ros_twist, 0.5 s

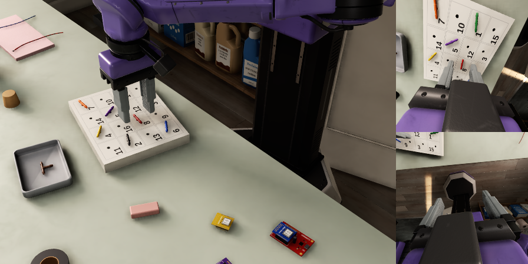R 348 -89 217, 0 0 -100, 0 -100 0, 94. L 548 63 46, 0 0 -100, -98 22 0, 40. Camera 976 611 579, -56 -52 -65, -68 74 -1

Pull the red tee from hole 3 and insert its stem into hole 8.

right_twist: {linear: {x: 0.000, y: 0.000, z: 0.000}, angular: {x: 0.00, y: 0.00, z: 0.00}}
right_gripper: {position: 0.094}
left_twist: {linear: {x: -0.001, y: 0.000, z: 0.107}, angular: {x: 0.00, y: 0.00, z: 0.00}}
left_gripper: {position: 0.050}
